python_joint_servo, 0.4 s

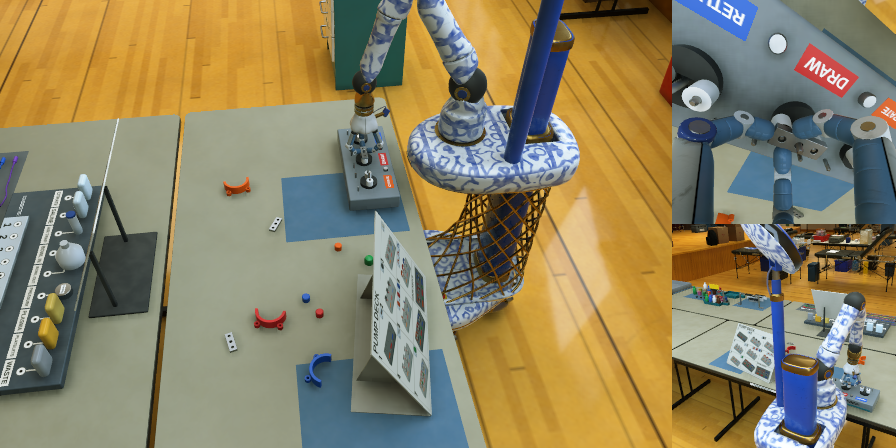R joints 33 26 22 138 -14 19 -88, 361 -45 883, 1 9 -100, 2 100 9, 21, tips 0 -18 132, 17 8 132, -16 8 132. Torso joints 579. Base. Camera 618 1474 2166, -7 -68 -73, -99 12 -1
arm.servo_j([0.570, 0.457, 0.385, 2.405, -0.252, 0.329, -1.529])
arm.gripper.move(0.021)
arm.move_thumb(0.000, -0.018, 0.132)
arm.move_index(0.017, 0.008, 0.132)
arm.move_middle(-0.016, 0.008, 0.132)
torso.move(0.579)
base.move(0.000, 0.000, 0.000)

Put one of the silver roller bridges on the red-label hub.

arm.servo_j([0.569, 0.458, 0.383, 2.405, -0.253, 0.327, -1.528])
arm.gripper.move(0.029)
arm.move_thumb(0.000, -0.022, 0.132)
arm.move_index(0.021, 0.010, 0.132)
arm.move_middle(-0.021, 0.010, 0.132)
